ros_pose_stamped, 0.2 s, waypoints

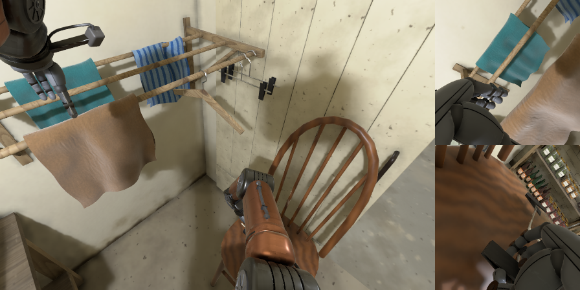R 264 -487 623, 1 0 -100, -100 0 -1, 9, tips 15 24 91, 15 53 93, 5 38 53, -8 35 48. L 500 -91 1372, 0 0 -100, -100 0 0, 81, tips 13 10 103, 18 -89 104, 3 -89 105, -11 -90 102. Head -44 43. Camera 40 -58 1589, 53 -51 -68, -70 -72 0
right_pose: {position: {x: 0.2637, y: -0.4874, z: 0.6231}, orientation: {x: -0.707, y: 0.707, z: -0.003, w: 0.003}}
right_gripper: {position: 0.0092}
right_thumb: {thumb_x: 0.0148, thumb_y: 0.0237, thumb_z: 0.0908}
right_index: {index_x: 0.0150, index_y: 0.0534, index_z: 0.0927}
right_middle: {middle_x: 0.0053, middle_y: 0.0377, middle_z: 0.0531}
right_ring: {ring_x: -0.0083, ring_y: 0.0352, ring_z: 0.0476}
left_pose: {position: {x: 0.5001, y: -0.0915, z: 1.3718}, orientation: {x: -0.707, y: 0.707, z: 0.000, w: 0.000}}
left_gripper: {position: 0.0806}
left_thumb: {thumb_x: 0.0126, thumb_y: 0.0103, thumb_z: 0.1033}
left_index: {index_x: 0.0178, index_y: -0.0890, index_z: 0.1043}
left_middle: {middle_x: 0.0034, middle_y: -0.0895, middle_z: 0.1053}
left_ring: {ring_x: -0.0106, ring_y: -0.0901, ring_z: 0.1021}
head: {pan: -0.769, tilt: 0.750}

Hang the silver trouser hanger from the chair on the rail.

right_pose: {position: {x: 0.2726, y: -0.4954, z: 0.6577}, orientation: {x: -0.688, y: 0.725, z: -0.029, w: 0.016}}
right_gripper: {position: 0.0000}
right_thumb: {thumb_x: 0.0164, thumb_y: 0.0410, thumb_z: 0.0812}
right_index: {index_x: 0.0192, index_y: 0.0333, index_z: 0.0796}
right_middle: {middle_x: 0.0053, middle_y: 0.0377, middle_z: 0.0530}
right_ring: {ring_x: -0.0083, ring_y: 0.0359, ring_z: 0.0468}
left_pose: {position: {x: 0.5000, y: -0.0916, z: 1.3718}, orientation: {x: -0.707, y: 0.707, z: 0.000, w: 0.000}}
